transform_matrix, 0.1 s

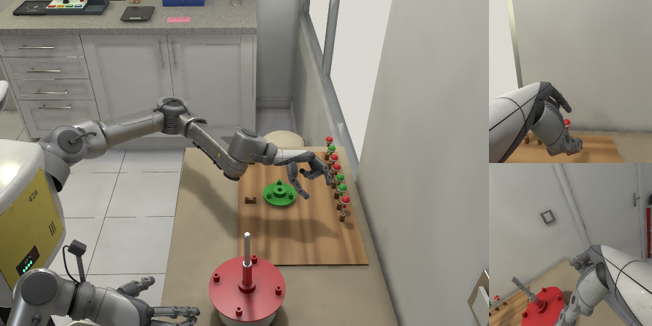R 509 -121 258, 43 73 -53, 85 -52 -2, 104, tips 9 -10 133, 25 112 135, 7 113 135, -11 113 131. L 761 353 165, 60 -35 -72, -77 -52 -38, 36, tips 13 -15 134, 16 -86 135, 7 -47 80, -11 -44 71. Base. Camera 752 -586 986, -16 76 -62, 98 20 0
right matrix: 0.290 0.853 0.434 0.509 0.445 -0.521 0.728 -0.121 0.847 -0.018 -0.531 0.258; gripper: 0.104; thumb: 0.009 -0.010 0.133; index: 0.025 0.112 0.135; middle: 0.007 0.113 0.135; ring: -0.011 0.113 0.131
left matrix: 0.238 -0.768 0.595 0.761 -0.780 -0.516 -0.354 0.353 0.579 -0.380 -0.722 0.165; gripper: 0.036; thumb: 0.013 -0.015 0.134; index: 0.016 -0.086 0.135; middle: 0.007 -0.047 0.080; ring: -0.011 -0.044 0.071
base: 0.000 0.000 0.000

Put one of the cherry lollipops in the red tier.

right matrix: 0.289 0.853 0.434 0.509 0.445 -0.521 0.728 -0.121 0.848 -0.017 -0.530 0.258
left matrix: 0.218 -0.734 0.643 0.790 -0.808 -0.505 -0.303 0.394 0.547 -0.453 -0.704 0.158; thumb: 0.013 -0.014 0.134
